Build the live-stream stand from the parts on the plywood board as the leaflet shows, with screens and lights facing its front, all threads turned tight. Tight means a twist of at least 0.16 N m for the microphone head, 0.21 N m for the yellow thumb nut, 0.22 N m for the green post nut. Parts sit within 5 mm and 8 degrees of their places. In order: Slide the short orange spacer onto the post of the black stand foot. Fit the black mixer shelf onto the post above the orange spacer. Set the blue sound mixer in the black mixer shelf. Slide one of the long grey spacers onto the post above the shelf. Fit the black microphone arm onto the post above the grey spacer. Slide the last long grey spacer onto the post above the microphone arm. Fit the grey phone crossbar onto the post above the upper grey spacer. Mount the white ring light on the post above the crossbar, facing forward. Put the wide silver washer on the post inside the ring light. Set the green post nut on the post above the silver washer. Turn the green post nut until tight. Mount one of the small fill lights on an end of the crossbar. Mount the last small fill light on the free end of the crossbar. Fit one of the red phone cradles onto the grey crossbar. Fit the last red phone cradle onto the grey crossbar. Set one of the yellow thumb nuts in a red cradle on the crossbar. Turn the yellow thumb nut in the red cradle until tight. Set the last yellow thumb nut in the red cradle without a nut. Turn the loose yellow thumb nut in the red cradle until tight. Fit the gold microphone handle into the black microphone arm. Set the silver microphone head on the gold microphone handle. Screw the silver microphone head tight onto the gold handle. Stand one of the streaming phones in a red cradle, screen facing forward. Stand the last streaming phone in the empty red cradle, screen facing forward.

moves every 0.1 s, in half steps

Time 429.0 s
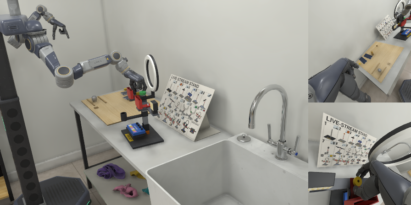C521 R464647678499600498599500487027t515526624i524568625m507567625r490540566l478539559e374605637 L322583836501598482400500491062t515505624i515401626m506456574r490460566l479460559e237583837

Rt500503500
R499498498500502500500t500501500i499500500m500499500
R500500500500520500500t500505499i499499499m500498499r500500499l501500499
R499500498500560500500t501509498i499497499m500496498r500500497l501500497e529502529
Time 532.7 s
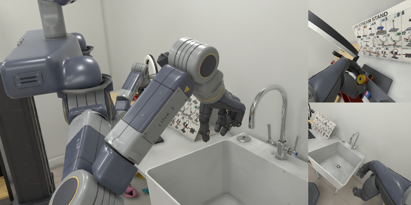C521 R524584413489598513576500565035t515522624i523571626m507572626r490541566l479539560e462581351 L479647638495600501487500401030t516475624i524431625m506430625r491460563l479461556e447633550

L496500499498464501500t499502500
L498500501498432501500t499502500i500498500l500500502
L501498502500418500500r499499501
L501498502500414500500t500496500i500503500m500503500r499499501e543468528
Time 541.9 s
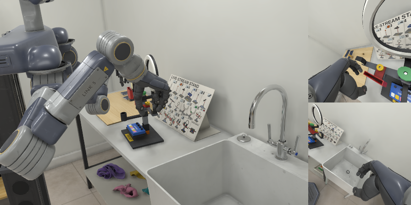C521 R485584459490598514581500558035t515522624i523571626m507572626r490541566l479539560e418581402 L445630680498600501469500405040t515481624i524425625m507426625r490460566l479461559e418633605

B479566487
B478567487
B478568487
B477569487
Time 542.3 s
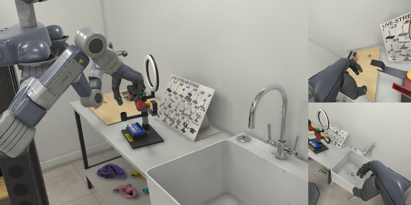C521 R467584482490598515583500555035t515522624i523571626m507572626r490541566l479539560e399581428 L437630705498600501465500406040t515481624i524425625m507426625r490460566l479461559e406633631

B478570487
B478569487
B478568487
B478567487
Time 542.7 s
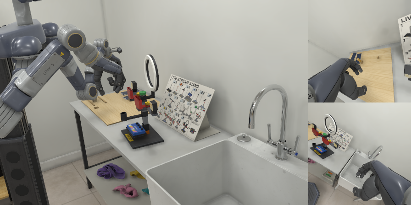C521 R450584508491598515586500552035t515522624i523571626m507572626r490541566l479539560e380581456 L429631731498600501461500408040t515481624i524425625m507426625r490460566l479461559e396633658

B478566487
B479565488
B480562488
B481559489
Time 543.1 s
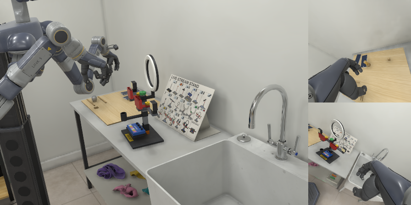C521 R435584532492599515588500548035t515522624i523571626m507572626r490541566l479539560e363581483 L422630756498600501458500409040t515481624i524425625m507426625r490460566l479461559e386633684

B481557489
B482554490
B484550490
B485546491
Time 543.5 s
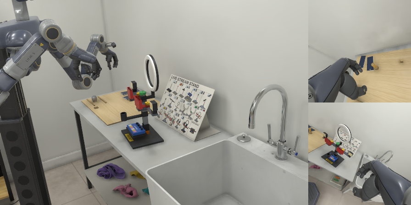C521 R423584553492599515589500545035t515522624i523571626m507572626r490541566l479539560e349581506 L418631777498600501455500411040t515481624i524425625m507426625r490460566l479461559e379633706

B486542492
B487537493
B489533494
B491528495
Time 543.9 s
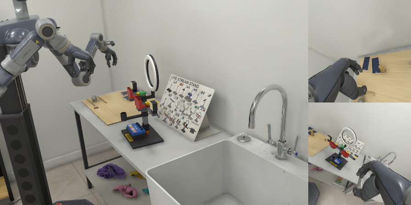C521 R415584568493599515590500543035t515522624i523571626m507572626r490541566l479539560e340581523 L415631792498600501453500412040t515481624i524425625m507426625r490460566l479461559e375633722

B493523495
B494518496
B495513498
B497508499
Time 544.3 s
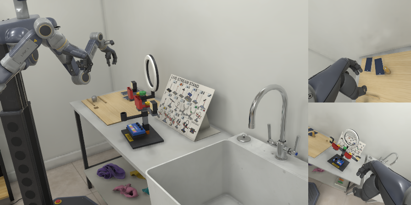C521 R412584575493599516591500542035t515522624i523571626m507572626r490541566l479539560e336581531 L414631800498600501452500412040t515481624i524425625m507426625r490460566l479461559e373633730

hold
hold
hold
hold
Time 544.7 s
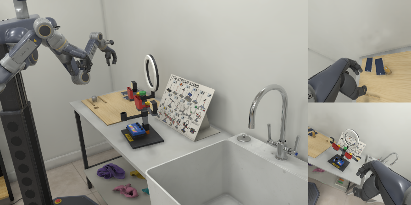C521 R411584575493598516591500542035t515522624i523571626m507572626r490541566l479539560e336581532 L413630800498600501452500412040t515481624i524425625m507426625r490460566l479461559e373633731

hold
hold
L504516505
L514532506500502500500
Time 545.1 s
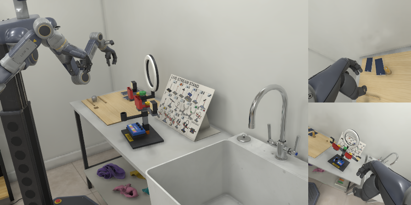C521 R411584575493598516591500542035t515522624i523571626m507572626r490541566l479539560e335581532 L414632800498600501452500412040t515481624i524425625m507426625r490460566l479461559e372633730

L525554510500504500500
L534570511499506498500
L541582514499508498500
L545590514499508498500
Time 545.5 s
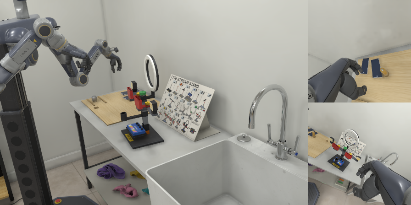C521 R411584575493598516591500542035t515522624i523571626m507572626r490541566l479539560e336581532 L421646802498600500448499415040t515481624i524425625m507426625r490460566l479461559e370635727

L548592516499508498500
L547590514501508498500
L543584513501508496500
L539576512499508498500
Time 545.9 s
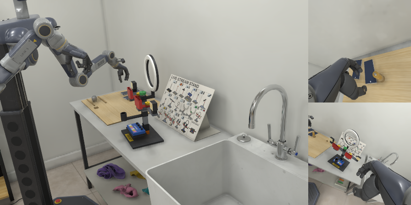C521 R411584575493598516591500542035t515522624i523571626m507572626r490541566l479539560e336581532 L432666805499600500443499418040t515481624i524425625m507426625r490460566l479461559e369635727

L528556513
L519536509501502498500
L507518504
hold
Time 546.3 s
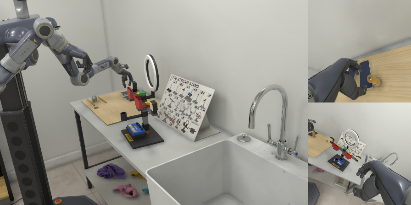C521 R411584575493598516591500542035t515522624i523571626m507572626r490541566l479539560e335581532 L437676807500600499441499419040t515481624i524425625m507426625r490460566l479461559e371634728

L498500501
hold
L500500500
L505502495
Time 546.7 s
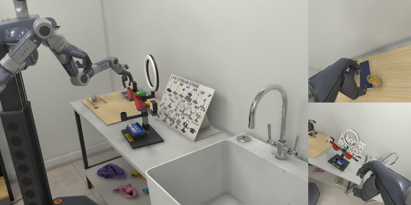C521 R411584575493598516591500542035t515522624i523571626m507572626r490541566l479539560e335581532 L437676807500600500441500419040t515481624i524425625m507426625r490460566l479461559e371634728

L511508487
L512514484
L511516487
L508518490
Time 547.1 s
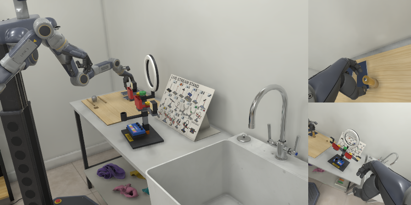C521 R411584575493598516591500542035t515522624i523571626m507572626r490541566l479539560e335581532 L440678805500600500441500419040t515481624i524425625m507426625r490460566l479461559e371635727

L504522493
L501524498
L500524500
L498522501
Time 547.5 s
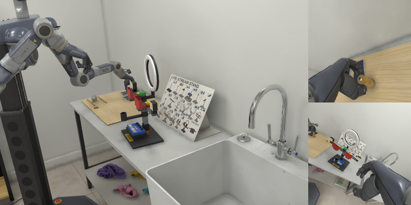C521 R411584575493598516591500542035t515522624i523571626m507572626r490541566l479539560e335581532 L441684803500600500441500419040t515481624i524425625m507426625r490460566l479461559e371635727

L496518501
L496510501
hold
hold
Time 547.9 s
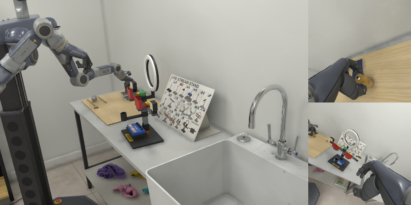C521 R411584575493598516591500542035t515522624i523571626m507572626r490541566l479539560e335581532 L441686804500600500441500419040t515481624i524425625m507426625r490460566l479461559e371635727

Lt500496500i500503500m500504500
Lt500495500i500504500
Lm500504500
Lt500496500i500504500m500504500
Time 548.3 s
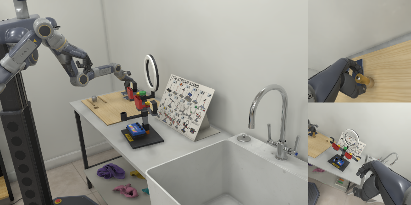C521 R411584575493598516591500542035t515522624i523571626m507572626r490541566l479539560e335581532 L441686804500600500441500419032t515476624i524429625m507430625r490460566l479461559e371635727

Li500504500m500504500
Lt500497500m500504500
Lt500497500i500504500m500504500
Lt500497500i500504500m500504500
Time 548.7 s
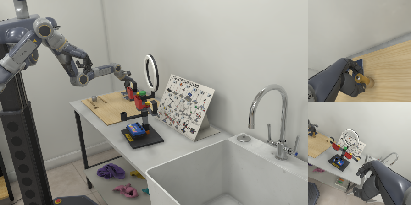C521 R411584575493598516591500542035t515522624i523571626m507572626r490541566l479539560e335581532 L441686804500600500441500419024t515473624i524434625m507435625r490460566l479461559e371635727

Lt500497500m500504500
Lt500497500i500504500m500505500
Lt500501500i500504500m500499500
Lm500499500
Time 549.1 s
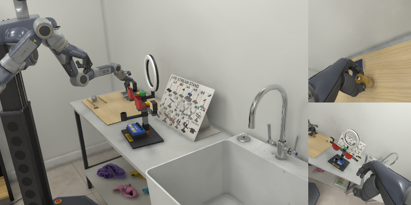C521 R411584575493598516591500542035t515522624i523571626m507572626r490541566l479539560e335581532 L441686804500600500441500419022t515474624i524437625m507437625r490460566l479461559e371635727

Lt500495499i499500500m500502499
Lt501488497i499501499m500506498r500500498l500499498
Lt501489498r500500497l501500497
Li499504499
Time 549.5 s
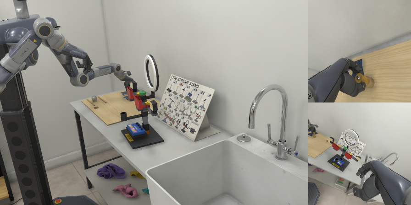C521 R411584575493598516591500542035t515522624i523571626m507572626r490541566l479539560e335581532 L441686804500600500441500419020t516471624i524436625m507437625r490460564l479461557e371635727

Lt500491498r500500497l501499497
Li499505499m499506498r500500497l501500498
Lt500490498l500500498
L500498500r500500497l500500498
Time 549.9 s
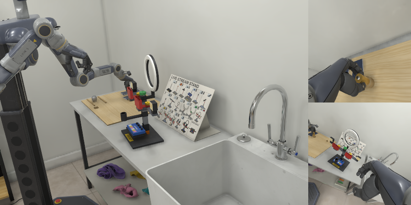C521 R411584575493598516591500542035t515522624i523571626m507572626r490541566l479539560e335581532 L441686804500600500441500419019t515471624i524437625m506438625r490460561l479461555e371635727

L500486500l500500498
L498474501t501489497r500499497l500499498
L498468501l500499498
L498468501
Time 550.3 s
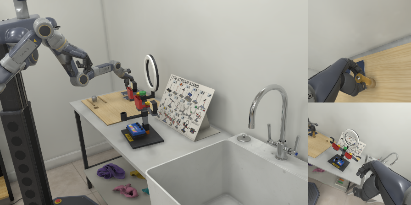C521 R411584575493598516591500542035t515522624i523571626m507572626r490541566l479539560e335581532 L441681803500600500441500419019t515471624i524437625m506437625r490459558l479460552e371635727

L498466501500502500500t500488496i499506498m500507497r500499498l500499499
L497464497t500487496l500499499
L499460488500506500500
L499456475500512500500r499499499
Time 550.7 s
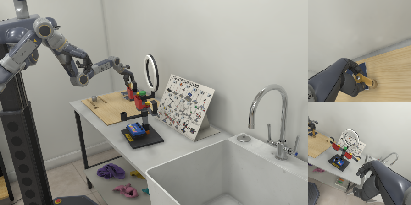C521 R411584575493598516591500542035t515522624i523571626m507572626r490541566l479539560e335581532 L441673802500600500438500422019t515471624i524437625m506438625r490458556l478459551e371635726

L499454459500516500500
L499452444500520500500
L499452430500526500500
L500452419500532500500
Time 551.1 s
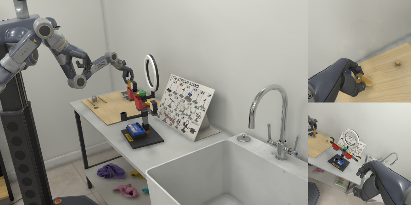C521 R411584575493598516591500542035t515522624i523571626m507572626r490541566l479539560e335581532 L441663788500600501425501434019t515471624i523437625m506438625r490458556l478458551e367637723

L499454415498536501500
L499458415498538501500
L500460419498538501500
L501462421498538501500
